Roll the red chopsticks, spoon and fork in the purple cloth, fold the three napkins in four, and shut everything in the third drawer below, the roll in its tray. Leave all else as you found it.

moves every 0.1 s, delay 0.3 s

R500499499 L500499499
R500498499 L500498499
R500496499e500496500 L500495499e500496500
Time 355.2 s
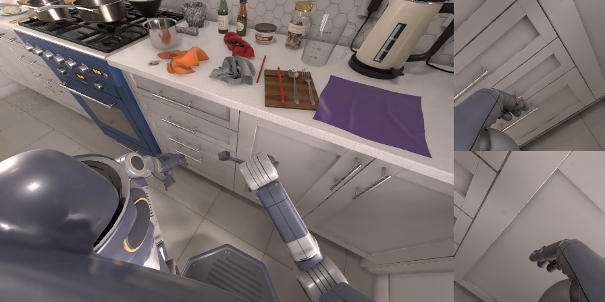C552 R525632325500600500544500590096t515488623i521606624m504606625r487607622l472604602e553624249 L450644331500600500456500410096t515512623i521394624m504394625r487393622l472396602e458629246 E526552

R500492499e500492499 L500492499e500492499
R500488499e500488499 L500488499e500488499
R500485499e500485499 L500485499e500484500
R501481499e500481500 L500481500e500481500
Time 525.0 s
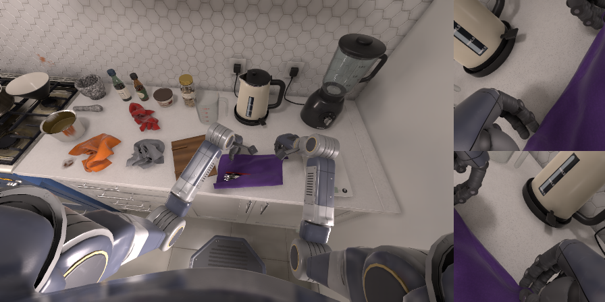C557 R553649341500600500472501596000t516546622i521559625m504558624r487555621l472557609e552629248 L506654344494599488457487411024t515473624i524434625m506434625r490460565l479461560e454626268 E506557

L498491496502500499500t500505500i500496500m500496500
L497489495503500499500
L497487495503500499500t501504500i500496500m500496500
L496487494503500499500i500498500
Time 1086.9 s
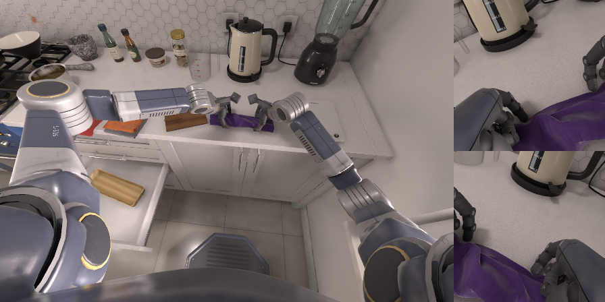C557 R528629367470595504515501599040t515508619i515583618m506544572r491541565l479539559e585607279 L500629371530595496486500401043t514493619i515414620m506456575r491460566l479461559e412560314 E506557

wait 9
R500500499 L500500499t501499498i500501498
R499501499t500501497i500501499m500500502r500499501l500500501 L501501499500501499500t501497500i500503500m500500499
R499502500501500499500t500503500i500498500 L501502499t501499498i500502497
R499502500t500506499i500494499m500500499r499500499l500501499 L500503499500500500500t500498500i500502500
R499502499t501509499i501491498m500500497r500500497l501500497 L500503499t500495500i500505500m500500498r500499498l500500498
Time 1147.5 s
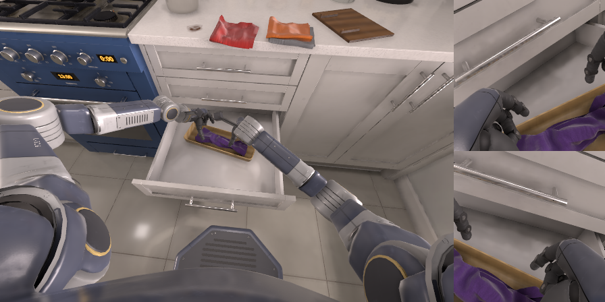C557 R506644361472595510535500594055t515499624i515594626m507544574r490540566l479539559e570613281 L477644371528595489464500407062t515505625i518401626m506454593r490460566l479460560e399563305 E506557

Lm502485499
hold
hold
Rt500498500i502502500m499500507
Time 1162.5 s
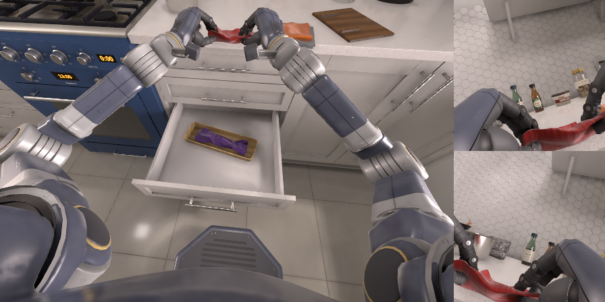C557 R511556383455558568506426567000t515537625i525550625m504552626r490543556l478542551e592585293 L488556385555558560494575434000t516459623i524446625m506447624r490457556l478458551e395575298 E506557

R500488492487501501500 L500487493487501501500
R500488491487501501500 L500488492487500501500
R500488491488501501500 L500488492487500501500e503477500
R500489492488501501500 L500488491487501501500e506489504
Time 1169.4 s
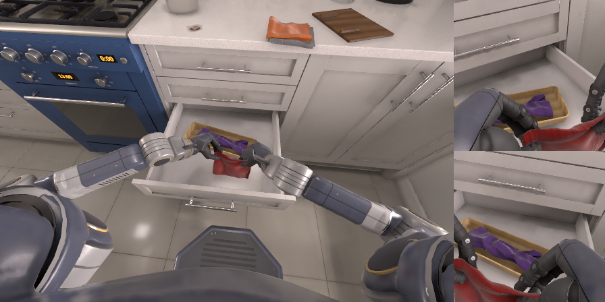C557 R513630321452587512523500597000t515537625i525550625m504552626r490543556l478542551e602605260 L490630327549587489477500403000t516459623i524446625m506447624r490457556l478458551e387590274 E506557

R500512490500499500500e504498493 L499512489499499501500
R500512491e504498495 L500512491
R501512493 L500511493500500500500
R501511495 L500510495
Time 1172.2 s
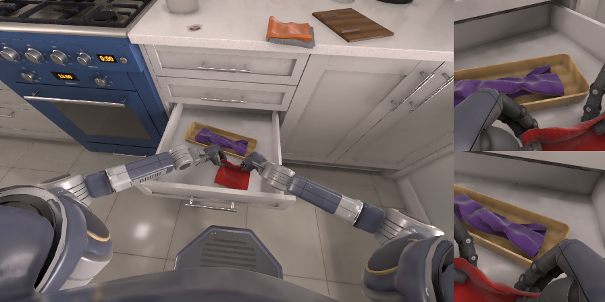C557 R517665335450586507521505598000t515537625i525550625m504552626r490543556l478542551e601606260 L494665340547587485478495403000t516459623i524446625m506447624r490457556l478458551e398600282 E506557

hold
Rt502518493i496493497m501492495r500499502l500500501 Lt501488496i498506498m499504498r500501502l500501501
R500499499501501500500t501507498i498502500m502500498r500499503l501497503 Lt499498500i499500500m500499500r500501503l500501503
Rt500501500i499506500m502505499r500498508l501498507 Lt499507501i500495500m500493501r500502508l501503506
R499500499t500496500i500509500m501508500r500499505 Lt499508501i500494500m500493501r500501505l501502507
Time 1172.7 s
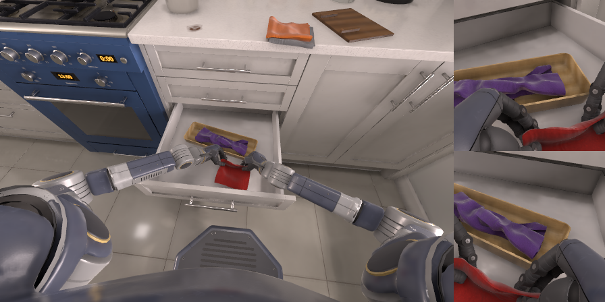C557 R517665336450587506521505598000t515537625i525550625m504552626r490543556l478542551e600606261 L494666340547587485478494403000t516459623i524446625m506447624r490457556l478458551e399600283 E506557

Rt500496500i500506499m501506500l500500504 Lt499508501m500494501
Rt500493500i500507500m500508500r500500502 Lt500505501i500496501m500496501r500500502
Rt500497500i500503500l500500502 L500499500t500504500i500496500m500496500l500500501
R500499500t500496500i500504500m500508500r500500502 L500499501r500500502
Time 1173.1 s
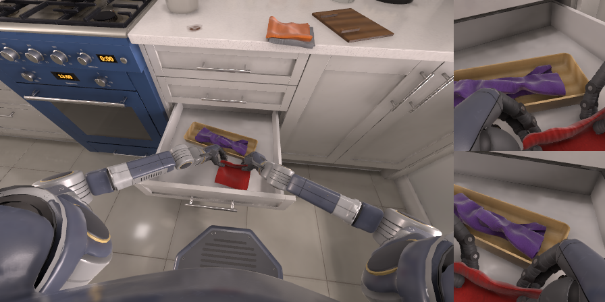C557 R517665335450586507522505597006t515536624i524558625m506557625r490541563l479539558e600607260 L494666340547587485478494403010t515465624i524441625m506441625r490459563l479461558e399600283 E506557

R501498501t500496500i500503500m500507500r500500502 L500498501501500499500t500503500i500497500m500497500r500500502
R501498502501500500500i500503500m500506500 L501498502
R501497503i500502500 L501497503501501500500t500502500i500498500
R501495504502500500500m500503501 L501495504502501500500i500499500m500499500
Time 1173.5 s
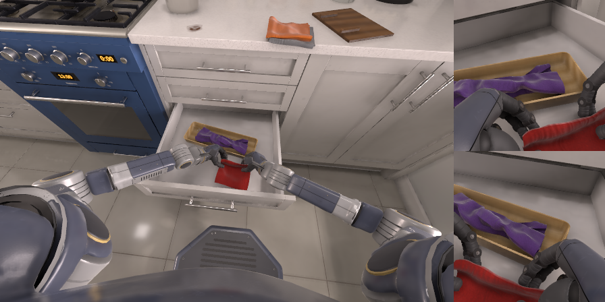C557 R517665336450586507522505597018t515531624i524563625m506565625r490541565l478539560e600607260 L494665341548587485478495402019t515470624i524436625m506436625r490459565l478461559e399600284 E506557

R501493505t500499500i500501500 L501493504502500500500t500501500i500499500m500499500
R501491505502500500500m500501501 L502491504502499499500t500501500
R501489505502500499500t500497500i500502500m500501501 L502489505502500499500t500502500i500498500m500498500
R501487505503500499500m500499500e503495505 L501487505503500500500
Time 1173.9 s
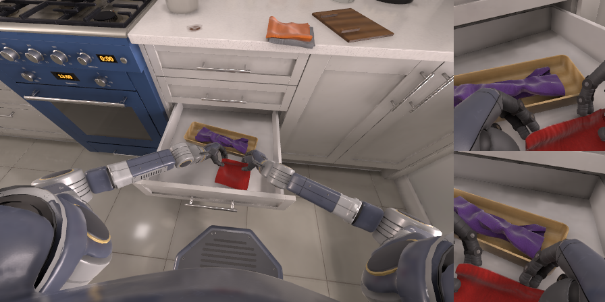C557 R518664337450586509522503597024t515528624i524566625m506569625r490541566l478539560e600607260 L494664343548587486478497403023t515472624i524434625m506434625r490459566l478461559e399599284 E506557

R501485504503500500500t500497500i500503500m500499500 L500485505503500500500t500503500i500497500m500497500
R501482503503500500500 L501482503503500499500
R501480503503500499500t501496500i500504500m500502500 L501480503504500499500t500504500i500497500m500496500
R502476503505500499500 L502476503505500499500i500497500
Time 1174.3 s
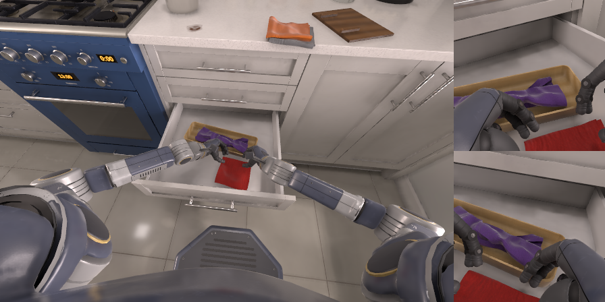C557 R518659340451587512522499597028t514526624i524567625m506570626r490541566l478539560e601605262 L495659345548587489478500402026t515474624i524432625m506433625r490459566l478461559e399599284 E506557

R504472503506500499500t500497500i500503500m500503500e507492501 L503472503505499499500t501504500i500497500m500497500e497497499
R507467504507499499500t500497500i500503500m500503500 L504467503506499498500t501504500i500496500m500497500
R508463504508498498500t500497500i500503500m500504500 L505463504508499498500m500497500
R509462504508499498500t500496500i500504500m500504500 L506461504509498498500t500504500i500496500m500496500
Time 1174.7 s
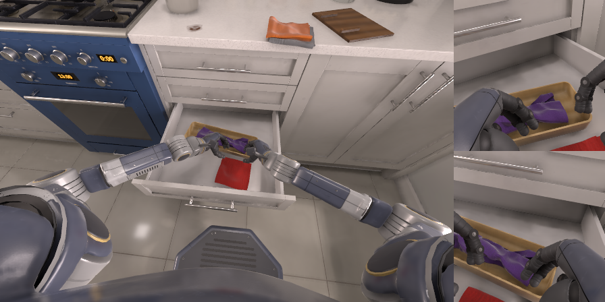C557 R519650342452586517522493597034t515522624i524571625m506571626r490541566l478539560e602604262 L496650347550586495478507403034t514477624i524429625m506428625r490459566l478461559e397598284 E506557

R509463504508499498500e511486501 L507462503508498498500
R507469504507499499500 L505470502506499499500
R504478503505499499500 L504479502505499499500e501498504
R502489501 L502488501e500498503
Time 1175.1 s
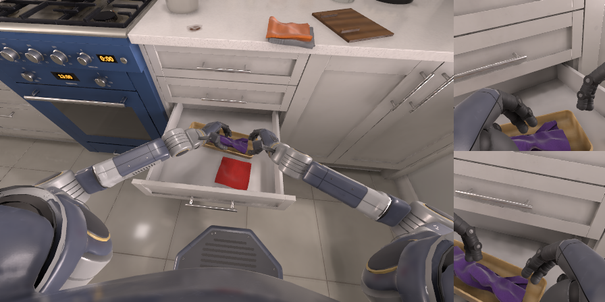C557 R523634344454585526520481596042t515518624i524576625m506576626r490541566l478539560e607599262 L498634349552585506481519404043t515482624i524424625m506424625r490459566l478461559e397599282 E506557

Le500499501
hold
hold
hold
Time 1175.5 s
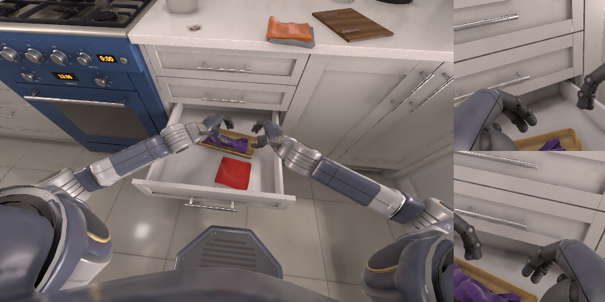C557 R524626345455584531519475595044t515517624i524577625m506577626r490541566l478539560e610595263 L500626350553584511482524405045t515483624i524423625m506423626r490459566l478461559e398598283 E506557

R500499499
L500500500
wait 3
R501496501501499500500t500498500i500502500m500502499 L501496500501500500500t500502500i500498500m500498500
R503491502502499500500t500496500i500503500m500503499 L503491501503500500500t500503500i500497500m500497500
R507484504504499500500i500503500m500503500 L507484502504499500500t500503500i500497500
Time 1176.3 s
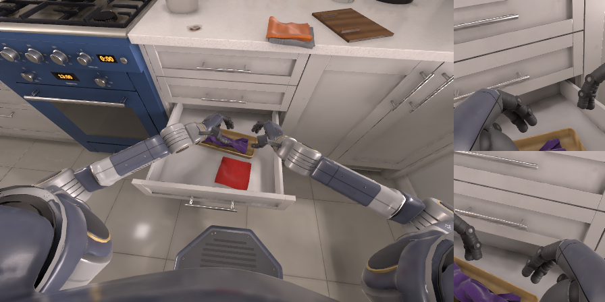C557 R524626345455584531519475595044t515517624i524577625m506577626r490541566l478539560e610595262 L500626350553584511482524405045t515483624i524423625m506423626r490459566l478461559e398599283 E506557

R509477506506498499500t500497500i500503500m500503500 L510477503506498499500t500503500i500497500m500497500
R511471508508497499500t500498500e512481499 L512471505508497499500t500503500
R513467510508496499500t500497500i500503500m500503500e513477499 L514467506508496499500t500503500i500497500m500497500
R514466510508496499500e513477497 L514466506509496499500
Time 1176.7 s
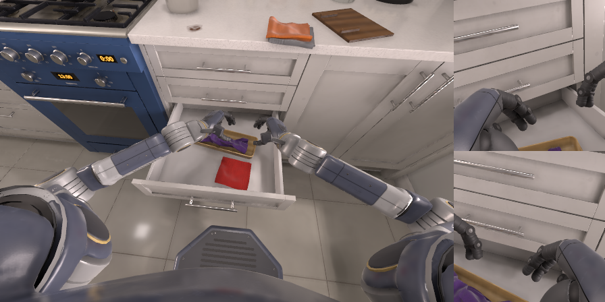C557 R527621347455583533517471594051t515514624i524580625m506580625r490541566l478539560e611593262 L502621351553583516483528406050t515486624i524420625m506420626r490459566l478461559e399599284 E506557

R514466510509496499500t500497500i500503500m500503500e512478496 L515465505509497499500t500503500i500497500m500497500
R513466510509496499500e511478496 L514465506509497499500
R514466510509497499500t500497500i500503500m500503500e509477496 L514466507509497498500t500503500i500497500m500497500
R515466511510497499500 L515467507510497498500
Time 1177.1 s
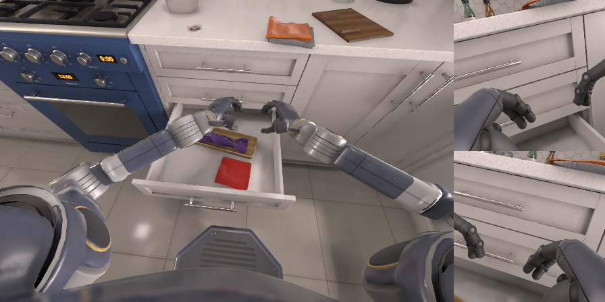C557 R532607352454579541511460591057t515511624i524583625m507583625r490541566l478539560e616584261 L507607355553580529489540409057t515489624i524417625m506417626r490459566l478461559e405601289 E506557

R516467511510498499500t500497500i500502500m500503500 L516467508510498499500t500503500i500498500m500497500e518492519
R517468512510499500500 L518468509510499499500e517489521
R517470512510499500500t501498500i500502500m500502500 L518470511511499499500t500502500i500498500m500498500e518489519
R519470512511500499500 L519470512511499499500i500498500e518490517
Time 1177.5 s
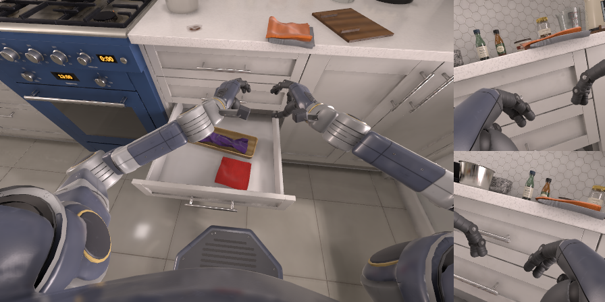C557 R540590358453573550506446584063t514508624i524586625m507586625r490541566l478539560e621572258 L515590359553573543493554416063t515492624i524414625m506414626r490459566l478461559e415599299 E506557

R519470512511500499500t500498500i500503500m500502500 L519470512511500499500t500502500i500497500m500498500e519489516
R520471512511500500500t500498500 L519470512511500499500i500498500e518489514
R519471512511500500500 L518471512511500499500e518489513
R516474511510500500500 L517474511510500499500e516490511
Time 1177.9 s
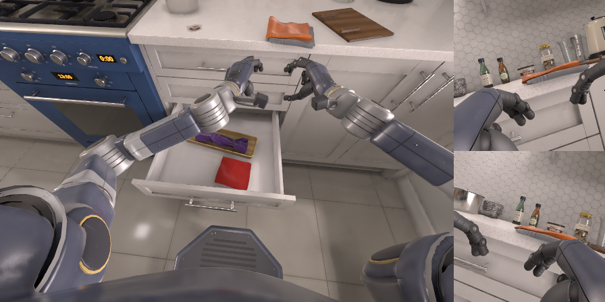C557 R548577364454565561504433574067t515506624i524588625m507588625r490541566l478539560e623569255 L523577365553565554495567426068t515494624i524412625m506412625r490459566l478461559e422593307 E506557

R513478509508500499500 L514478509508500499500
R509484506506500499500 L509484506506500499500
R506490504504501500500 L505490503504500499500
L502495501
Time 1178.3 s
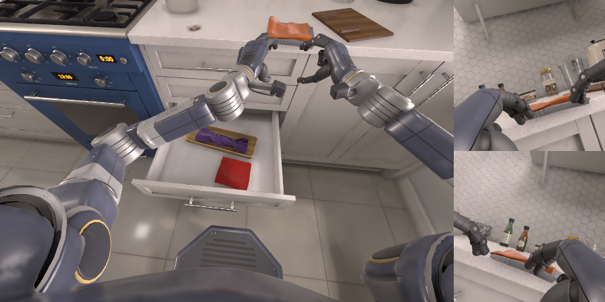C557 R554567368454556568504424565070t515505624i524589625m507589625r490541566l478539560e623569254 L530567370554557562495576435069t515495624i524411625m507411625r490459566l478461559e428590312 E506557

R499498500501500500500 L500498499501500500500
hold
R499499499
hold
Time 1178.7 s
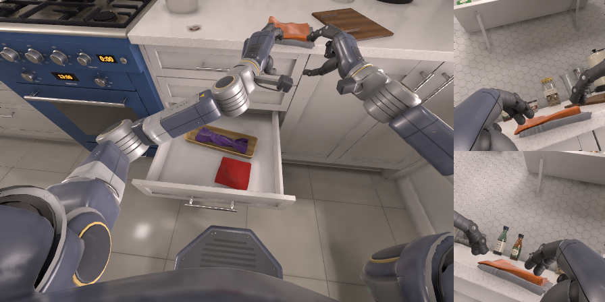C557 R557563370454553571504421561070t515505624i524589625m507589625r490541566l478539560e623569254 L533563372554553565496579438070t515495624i524411625m507411625r490459566l478461559e431588313 E506557

hold
L499499499
L498499499
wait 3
R499500505502500500500t500498500i500502500m500502500 L500500506502501500500t500503500i500498500m500498500
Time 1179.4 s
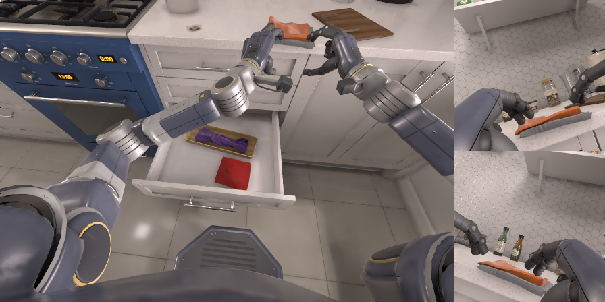C557 R557563370454553571504421561070t515505624i524589625m507589625r490541566l478539560e623570254 L532563371554553565496579439070t515495624i524411625m507411625r490459566l478461559e431588313 E506557

R499502512504501500500t500496500i500503500m500504500 L501501513505501499500t500504500i500496500m500496500
R499503521507502499500 L502503522507501499500t500504500i500496500m500496500e502505498
R500503526509502499500 L503503528509502499500t500503500i500497500m500497500e504505498
R500503527509502499500 L503503529509502499500e506507498
R500503525509502499500 L502503526508501499500e509509497
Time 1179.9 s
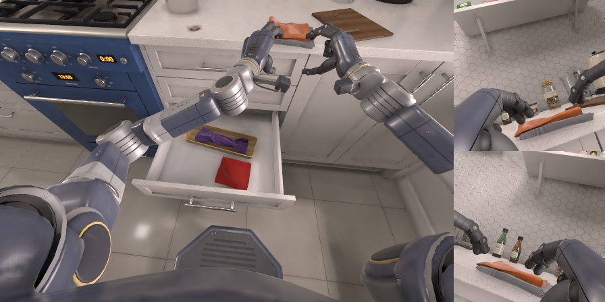C557 R557564373455551573504419559073t515503625i524591625m507591625r490541566l478539560e621574256 L533563374555551566495581441074t515497624i524409626m507409625r490459566l478461559e431589313 E506557

R500502519507501499500 L501502520507501499500e509507498
R500500515505500500500t500503500i500497500m500497500 L500500516505501499500
R500498512504500500500t500505500l501500499 L500499513504500499500
R500497509t500503500i500497500m500497500l501500500 L499499511
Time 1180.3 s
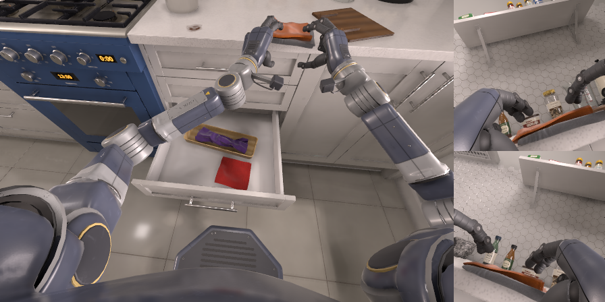C557 R557565385457542580504412548077t515501625i524592625m507593625r490541566l478539560e612588265 L535564387557542571495588452079t515500624i524406626m507406625r490459566l478461559e434591312 E506557

R500495504t500504500i500495500m500495500 L500499506
R499493500501500500500i500498500m500498500 L499498502501500500500
R499492498t500510500i499495500m500495500r500500498l500500498 L499498500
R498493498t500506500i500495500m500495500r500499500l500500499
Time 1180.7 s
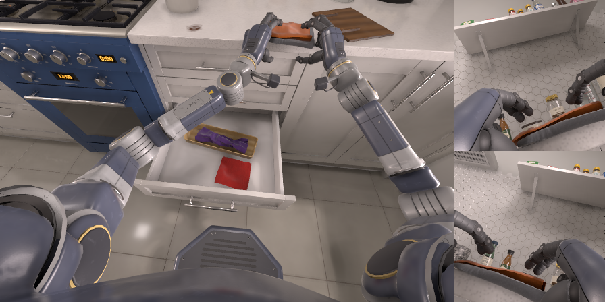C557 R558564391458537582504410543070t515505625i524589625m507590625r490541566l479539560e608591270 L535565394558537573496590457080t515500624i524406626m507406625r490459566l478461559e437593311 E506557

R499493498i500495500m500495500 L499499499
R499493497t500499500i500495500m500492500r500500501l500500501
R499495497i500495500m500495500
R499497498499500500500t500498500i500491500m500492500
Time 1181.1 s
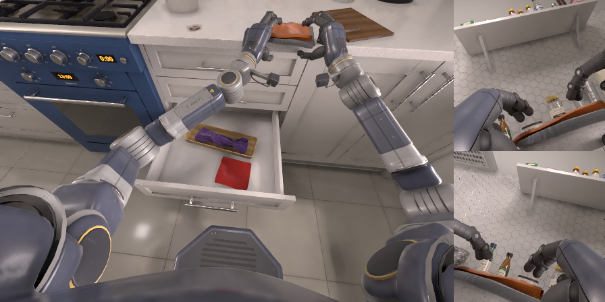C557 R558562391458537583504410542058t515511625i523584625m507585625r490540565l479539559e608590270 L535564394558537573495591458080t515500624i524406626m507406625r490459566l478461559e437593311 E506557

R499498498498500500500i500495500m500495500
Ri500495500m500495500
R499499498499500500500i500495500m500495500
R500498497498500500500i500495500m500495500
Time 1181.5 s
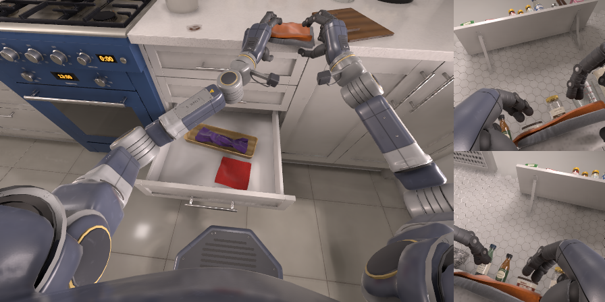C557 R558560390458537582504410543052t515510625i524577625m507577625r490540566l478539560e610588270 L535564394558537573495591458080t515500624i524406626m507406625r490459566l478461559e437593311 E506557

Ri500495500m500495500
R499498498499500500500i500495500m500495500
R498499498499500500500i500495500m500495500
R499500498i500495500m500495500
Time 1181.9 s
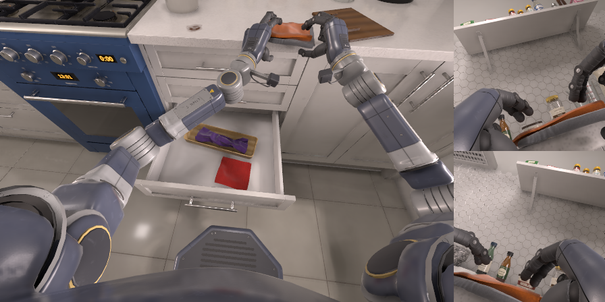C557 R558560390458539581504411545046t515509625i524570625m507570625r490540566l478539560e611585269 L535565394558537573495591458080t515500624i524406626m507406625r490459566l478461559e437593311 E506557

R499501498i500495500m500495500
R499501498t500509499i500498499m500498499r500500499l500500499
R499501498t500506500i500497500m500497500r501500500l501500500
R499501498t500508500i500496500m500496500r500500501
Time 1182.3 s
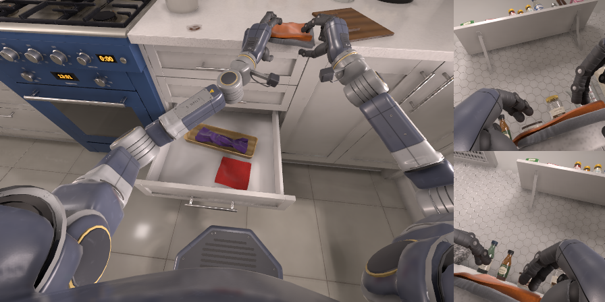C557 R558560389457541581505412547039t515509625i524564625m507564625r490540566l478539560e612584269 L535565394558537573495591458080t515500624i524406626m507406625r490459566l478461559e437593311 E506557

R499501498t500507500r500500501
R499501498t500507500i500495500m500495500
R499501498t500507500i500495500m500495500
R499501498t500506500i500495500m500495500
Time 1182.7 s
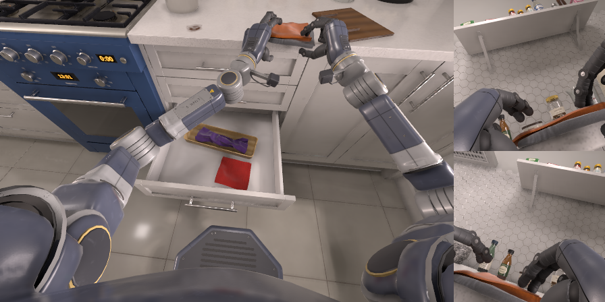C557 R557561389457540581504412547027t515517624i524559625m507559625r490540566l479539559e612585269 L535565394558537573495591458080t515500624i524406626m507406625r490459566l478461559e437593311 E506557

Rt500506500i500495500m500495500
R499500498t500506500i500495500m500495500
Rt500507500i500494499m500494500
Rt500507500
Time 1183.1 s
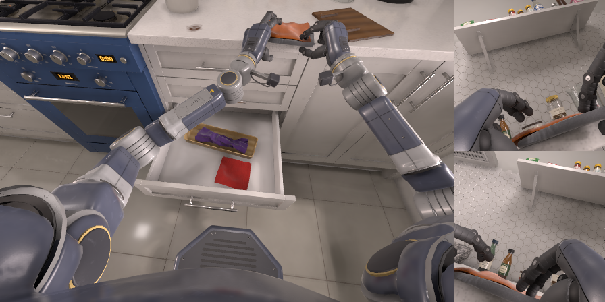C557 R557562388457540581505412547014t515525624i524554626m507554625r490540567l479539560e612586268 L535565394558537573495591458080t515500624i524406626m507406625r490459566l478461559e437593311 E506557

Rt500508499m499497498
Rt500509499
Rt501509499
Rt501508498i499497499m499494497r500500499
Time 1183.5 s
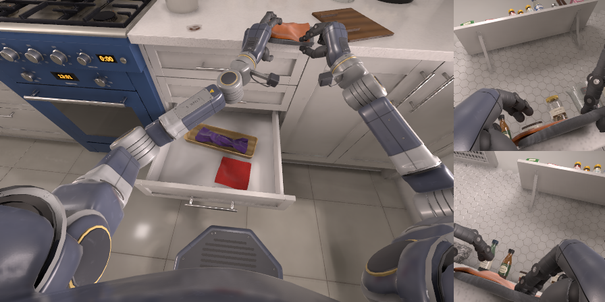C557 R557562388457540581504412546005t515529625i524548625m507552627r490540567l479539560e612586268 L535564394558537573495591458080t515500624i524406626m507406625r490459566l478461559e437593312 E506557

Rt502514496i498494498m499490496r500500497l500500498
Rt503522492i496491496m499486493l500500497
R500500498t504525490i495489495m498484492r500500497 L500499499
R501500497499500500500t503524491r500500497l501500497
R502500495499499500500r500500497 L501499499
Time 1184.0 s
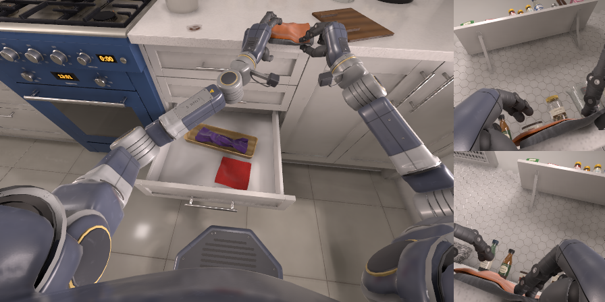C557 R557562388457540581504412546003t514532625i525547625m506553627r490540565l479539559e612586268 L535565394558537573495591458080t515500624i524406626m507406625r490459566l478461559e437593311 E506557

R502501494r500500497l500500498 L502499499
R502501493500498500500t504524491r500500497l500500498 L503499499
R502501493l500500498 L502499499
R502500493499498500500r500501497l500501498 L502499499
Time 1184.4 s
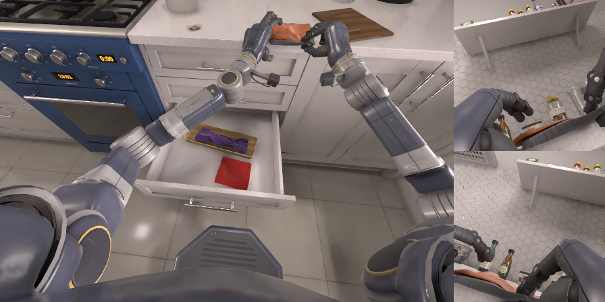C557 R558561387457541581504412547002t513534625i521549625m509552627r490540562l479539555e613585267 L535565394558537573495591458080t515500624i524406626m507406625r490459566l478461559e438593312 E506557

R502500494l500501498 L502499499
R502501494499498500500 L502499499
R502501493500498500500r499501499l500501499 L501500499500499499500
R502500493 L501500499
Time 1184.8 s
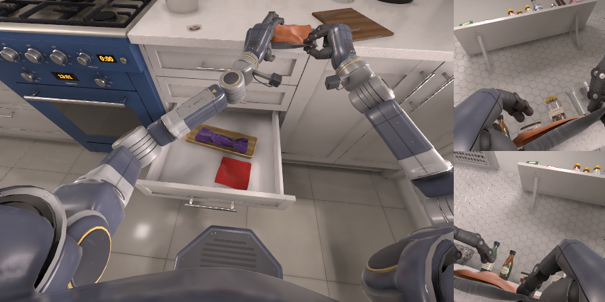C557 R559561384455540580504412547002t513534625i521549625m509552627r490540558l479540553e615584264 L537564394558537573495591458080t515500624i524406626m507406625r490459566l478461559e439593312 E506557

R502499493500498499500r500502499l500501499 L502499499
R502499493 L502498499
R502499494499498500500 L502499499
R501498495
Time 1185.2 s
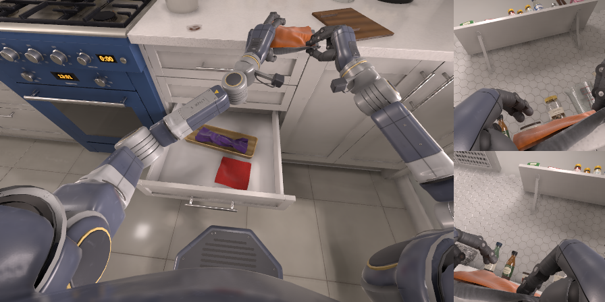C557 R561562382453540579502412547001t513533625i521548625m509552627r490541557l478541551e617582261 L538565394557537573496591458080t515500624i524406626m507406625r490459566l478461559e440593312 E506557

R500498496r499501500 L500499499
R500499497
hold
hold
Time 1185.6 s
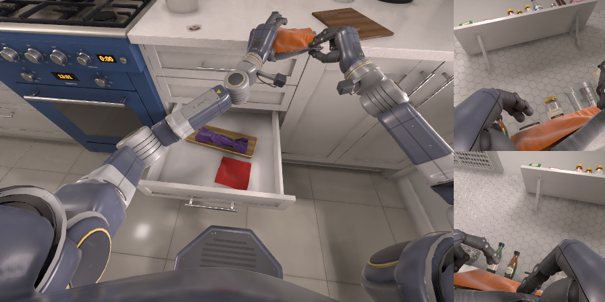C557 R561561380451541577501412548001t513533625i521548625m509551627r490543556l478542551e618580259 L539564394558536573496591458080t515500624i524406626m507406625r490459566l478461559e441593312 E506557

hold
hold
hold
R498499499
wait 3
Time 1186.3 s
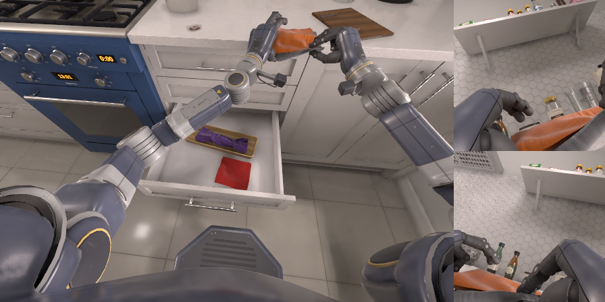C557 R562561379451541577501412548001t513533625i521548625m509551627r490543556l478542551e618580259 L539564394558536573496591458080t515500624i524406626m507406625r490459566l478461559e441593312 E506557

hold
L500498498t501498500m500501500
L500497497501499500500t501492501i499503501m500504500r500500499l500499499
L500495496t500495500i500504500m500505500r500501500l501500500
L501494495500499500500t500496500i500508500m500505500
L501494495500498500500t500498500i500508500m500505500r500500501l500500501
L501494494t500497500i500505500m500505500
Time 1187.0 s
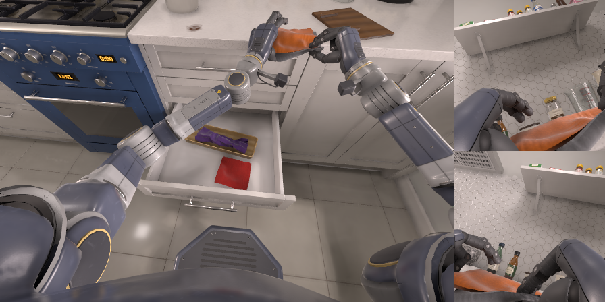C557 R561561379451541577501412548001t513533625i521548625m509551627r490543556l478542551e618580259 L539564394557536574497591458076t515498625i524406626m507407625r490459566l478461559e442593312 E506557

L501494495500498500500t500497500i500503500m500505500
L501494495t500493500i500506500m500505500
L501495495500499500500t500491500i500504500m500505500
L500496495499499500500t500490500i500507500m500505500
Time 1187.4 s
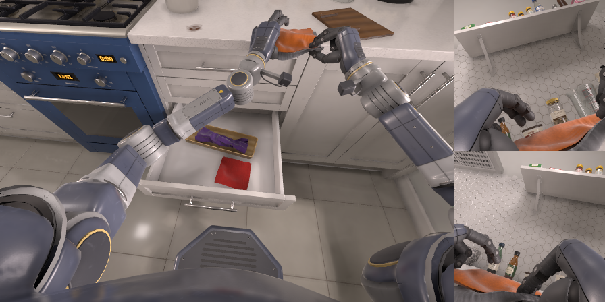C557 R561561379451541577501412548001t513533625i521548625m509551627r490543556l478542551e618580259 L540562392555536575497591458064t515493625i524415626m507414626r490460566l479461560e442592312 E506557

L499497496t500497500i500506500m500505500
L499498496499499500500t500497500i500506500m500505500e499495503
L499498496498499500500t500496500i500507500m500506500e499495503
L499498496t500492500i500507500m500506500
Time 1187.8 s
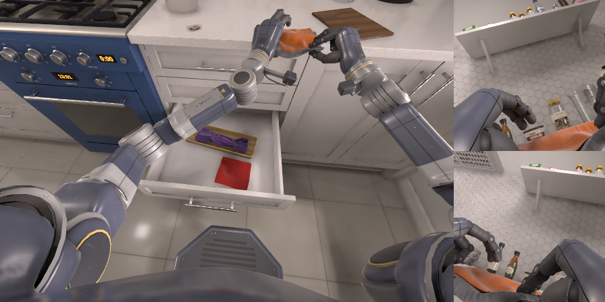C557 R561561379451541577501412548001t513533625i521548625m509551627r490543556l478542551e618580259 L541560390554537576498591458049t515484625i524421626m506420626r490460566l478461560e443591313 E506557

L500499496498500500500t500495500i500506500m500506500
L500500496498499500500t500495500i500506500m500506500
L499499496t500495500m500506500
L499500496499500500500t500494500i500505500m500506500
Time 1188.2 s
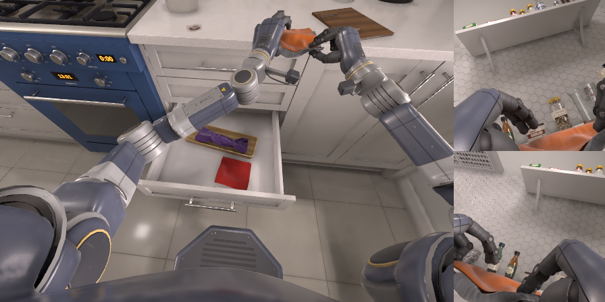C557 R561561379451541577501412548001t513533625i521548625m509551627r490543556l478542551e618580259 L541560389553539575498589455033t515478625i524431626m506428626r490460566l478461560e443590314 E506557

Lt500494500m500505500
L499501498t500496499i500504499m500502499
L499501498t501490497i499507498m500505498r500500498l501500498
L499501498t500495500i500505500m500505500r500500499l501500500
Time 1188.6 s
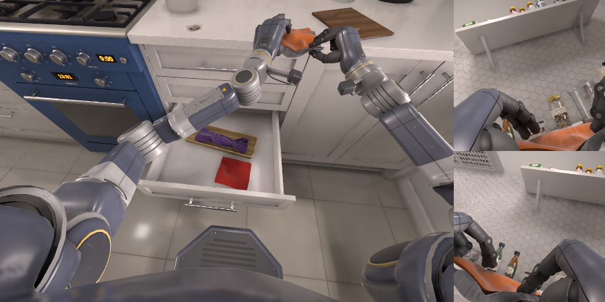C557 R561561379451541577501412548001t513533625i521548625m509551627r490543556l478542551e618580259 L541560387553540575499589454022t515473625i524436626m506435626r490460566l478461560e443590314 E506557

L499501498
L499501497t499499501i501504501m500504501r500500501l500500501
L499501497t500496500i500506500m500505500
L499501498t500495500i500507500m500506500
